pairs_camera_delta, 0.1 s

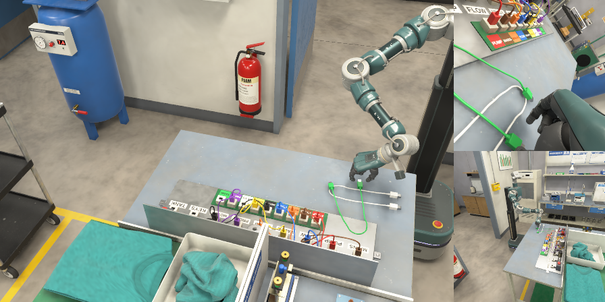R 485 102 1546, 8 58 81, -99 -4 13, 22, tips 15 21 124, 15 73 126, 7 43 74, -10 41 65, -21 39 59. Base. Camera 2003, -5 -73 -68

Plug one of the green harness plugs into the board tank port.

position x=+4 y=+7 z=+10 rotation rx=+0.0 ry=+0.2 rz=+0.1 grip=-1 thumb thumb_x=+0 thumb_y=+1 thumb_z=+0 index index_x=-1 index_y=-1 index_z=+0 middle middle_x=+0 middle_y=+0 middle_z=-1 ring ring_x=+0 ring_y=+0 ring_z=+0 little little_x=-1 little_y=+0 little_z=-1 | base forward=+0 left=+0 turn_left=+0.0
